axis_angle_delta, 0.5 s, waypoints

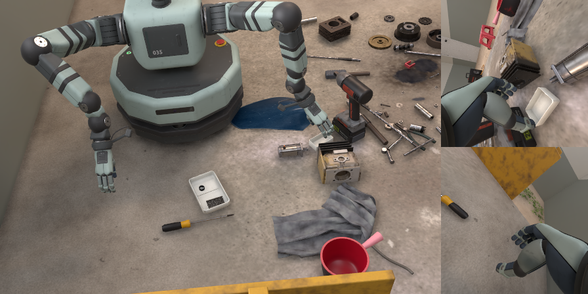R 543 -203 174, 6 0 -100, 100 0 6, 53, tips 13 6 104, 17 72 105, 3 72 105, -11 72 102. L 305 519 87, -17 27 -95, -88 -48 2, 64, tips 13 -1 105, 18 -78 106, 3 -78 105, -11 -78 102. Camera 1550 200 1323, -70 -3 -72, 5 99 -9

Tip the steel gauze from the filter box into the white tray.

right position: 0.0 0.0 0.0; rotation: 0.98 -0.02 0.19 0.1; thumb: 0.0 0.0 0.0; index: 0.0 0.0 0.0; middle: 0.0 0.0 0.0; ring: 0.0 0.0 0.0
left position: 2.6 -6.8 7.1; rotation: -0.71 -0.39 -0.58 7.6; gripper: 7.0; thumb: 0.0 0.3 0.0; index: 0.0 -0.4 0.0; middle: 0.0 -0.4 0.0; ring: 0.0 -0.4 0.0
